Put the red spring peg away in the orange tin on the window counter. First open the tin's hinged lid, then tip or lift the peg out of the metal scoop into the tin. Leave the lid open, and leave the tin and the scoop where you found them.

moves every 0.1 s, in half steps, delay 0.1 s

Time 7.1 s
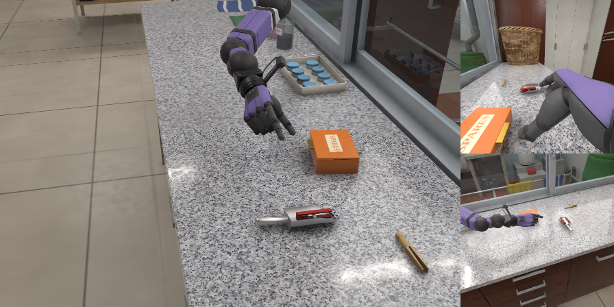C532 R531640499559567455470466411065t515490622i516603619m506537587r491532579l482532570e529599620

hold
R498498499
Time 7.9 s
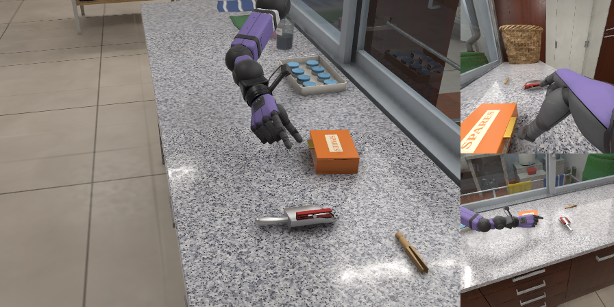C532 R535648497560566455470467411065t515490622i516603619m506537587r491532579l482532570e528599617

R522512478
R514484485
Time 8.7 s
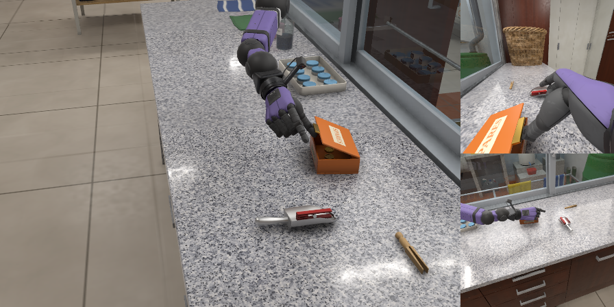C532 R543636494558568456472466410065t514490622i516603619m506537587r491532579l482532570e528599620

R568438498500494516500
R574450497500494516500
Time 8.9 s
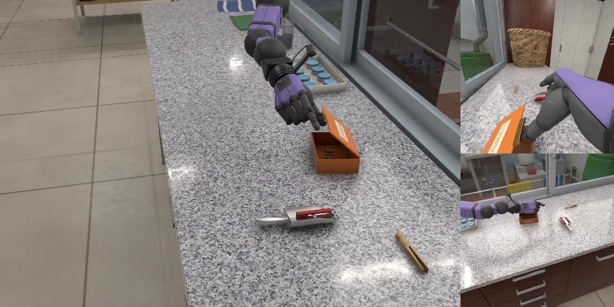C532 R550628494555572458476465409065t515490622i516603619m506537587r491532579l482532570e528599622

R582462499498494515500
R577474499499496513500
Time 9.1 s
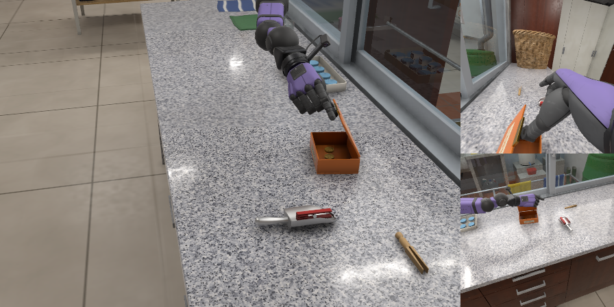C532 R555624493552574458479463409065t515490622i516603619m506537587r491532579l482532570e528599622

R566484499500496512500
R543492498500498507500
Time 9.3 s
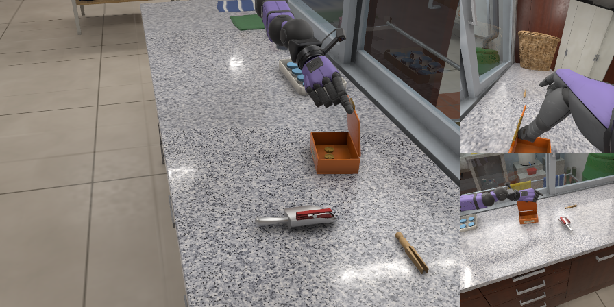C532 R565621493549577459483462409065t515490622i516603619m506537587r491532579l482532570e527599620

R519498499
R504502500499500502500
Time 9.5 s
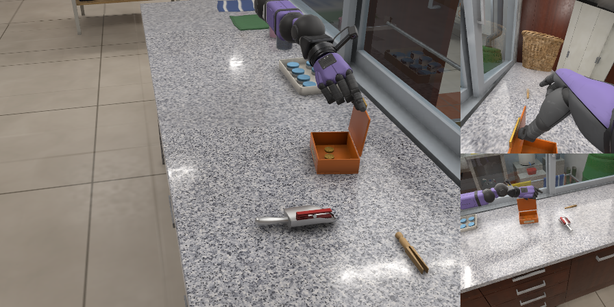C532 R569620493547578459485462409065t515490622i516603619m506537587r491532579l482532570e527599620

hold
R500500500
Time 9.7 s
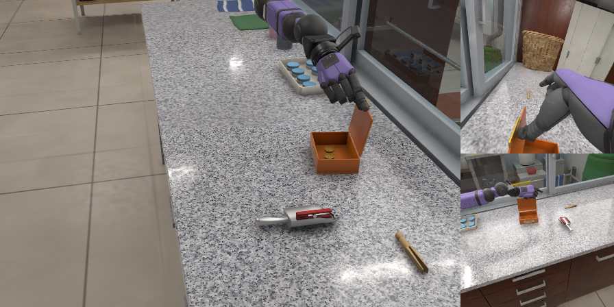C532 R569621493547578459485461409065t515490622i516603619m506537587r491532579l482532570e527599620

R498498499t500505500i500496501
R491488492498502499500t500512500i500489503
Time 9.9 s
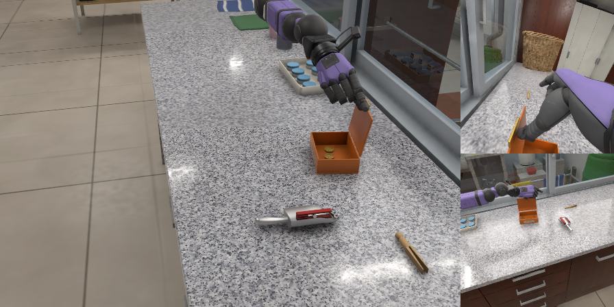C532 R569621493547578459485461409065t515490622i516603619m506537587r491532579l482532570e527599620

R479478481495504501500t500512500
R466482464495504509500t500512500
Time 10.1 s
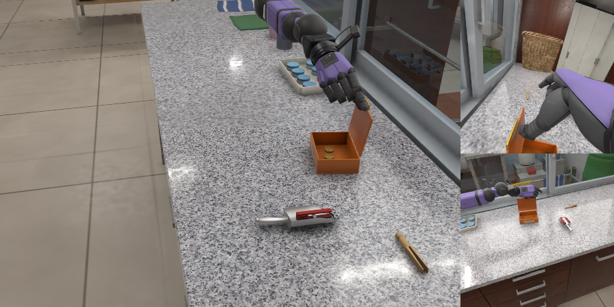C532 R568619492547578458484461409054t515497622i516597621m506537587r491532579l482532570e527599620

R459496448498504515500t499512500i499493501
R457516435501500522500t499511500i499492501
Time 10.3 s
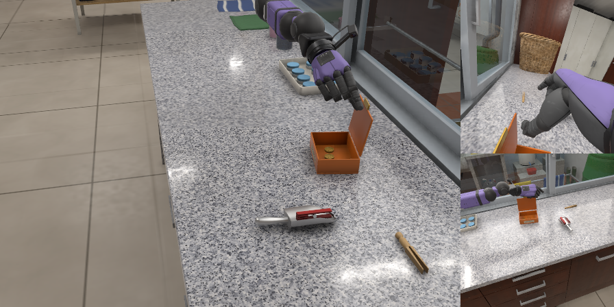C532 R563618487542579456485458410044t515506622i516592622m506537587r491532579l482532570e528599615

R460536434506498525500t500508500
R460546434511496529500t500506500i500489501
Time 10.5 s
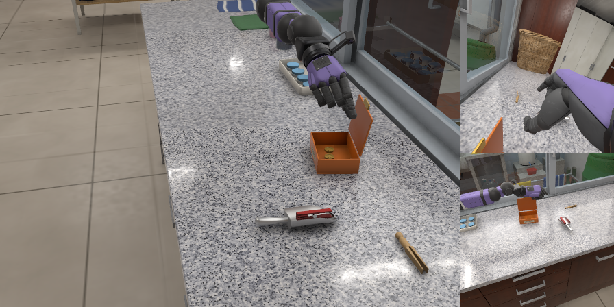C532 R558621480536583458489459410035t515512622i515586622m506537587r491532579l482532570e528598608

R461546436513494529500i500483501
R463544437514492527500t500504500
